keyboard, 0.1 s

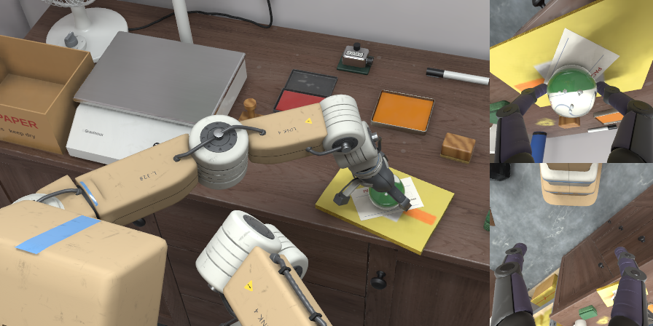R -41 972 462, 0 100 0, -42 0 91, 126, tips 0 -74 146, 0 74 147. L 165 1152 867, 31 92 26, -64 0 77, 67, tips 0 43 143, 0 -41 145. Camera 1190, -7 77 64, 100 10 0

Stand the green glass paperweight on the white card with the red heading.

L> a3 r7 s2 z20 thumb 0 5 1 index 0 -4 0
